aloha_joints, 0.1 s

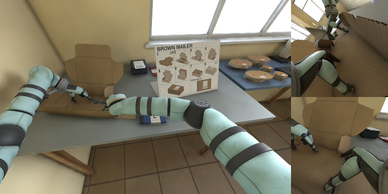R joints 93 14 -78 72 49 -62 137, 604 186 14, 10 62 -78, 99 -17 -1, 61, tips 13 -10 103, 13 90 103, 5 36 62. L joints 69 46 -14 43 120 -113 -49, 651 329 13, 9 -2 -100, -11 99 -3, 54, tips 13 8 102, 13 -80 106, 5 -37 62. Torso joints 143. Base. Head -3 30. Camera 217 -6 454, 71 -4 -70, -5 -100 1
[1.212, 0.796, -0.248, 0.758, 2.097, -1.966, -0.850, 0.67, 0.013, 0.008, 0.102, 0.013, -0.080, 0.106, 0.005, -0.037, 0.062, 1.623, 0.245, -1.357, 1.265, 0.859, -1.075, 2.383, 0.76, 0.013, -0.010, 0.103, 0.013, 0.090, 0.103, 0.005, 0.036, 0.062, 0.143, 0.000, 0.000, 0.000, -0.052, 0.520]

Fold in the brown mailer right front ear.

[1.206, 0.778, -0.255, 0.724, 2.067, -1.947, -0.887, 0.63, 0.017, 0.006, 0.103, 0.016, -0.076, 0.107, 0.005, -0.036, 0.063, 1.617, 0.155, -1.345, 1.137, 0.762, -0.966, 2.398, 0.74, 0.013, -0.010, 0.104, 0.014, 0.091, 0.103, 0.005, 0.036, 0.062, 0.142, 0.000, 0.000, 0.000, -0.055, 0.520]
